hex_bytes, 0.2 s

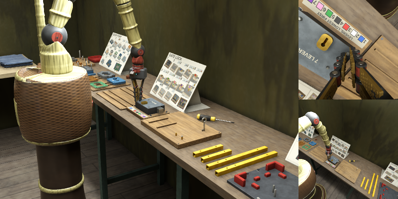R -69 730 2125, 0 100 0, -94 0 34, 7. Base. Camera 801, 0 33 94, 100 1 0

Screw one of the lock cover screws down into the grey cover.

7FF7D97FF7EF804D9CFF7800800800
